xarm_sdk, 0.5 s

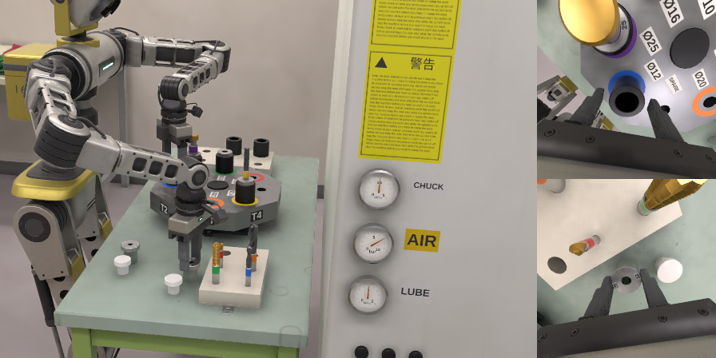R 390 -314 48, 0 0 -100, -29 -96 0, 42. L 269 51 137, 0 -1 -100, 68 -73 1, 68. Base. Camera 668 -1637 767, -8 93 -36, 99 10 5
right.set_servo_cartesian([390.2, -313.5, 48.2, -180.0, 0.1, -17.1])
right.set_gripper_position(324)
left.set_servo_cartesian([269.1, 50.6, 137.1, 179.7, 0.2, 42.8])
left.set_gripper_position(524)
base.move(0.0, 0.0, 0.0)

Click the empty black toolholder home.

right.set_servo_cartesian([390.0, -313.6, 47.2, -180.0, 0.1, -17.1])
right.set_gripper_position(244)
left.set_servo_cartesian([269.2, 50.0, 160.2, 179.6, 0.3, 42.8])
left.set_gripper_position(238)
